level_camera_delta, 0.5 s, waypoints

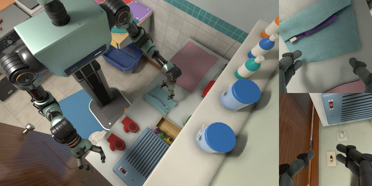R -202 821 -32, 50 64 -58, 76 0 65, 45, tips 0 -32 145, 12 31 146, -12 30 146. L 201 1097 447, -4 100 -8, -34 7 94, 99, tips 0 59 146, 12 -57 147, -12 -57 147. Base. Camera 2033, 0 93 37, 100 0 0

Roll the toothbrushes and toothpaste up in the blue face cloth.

R500500500500500500501t500500500i500500500m500501500 L512513517508462498516t500505500i500493499m500493499 B500500500
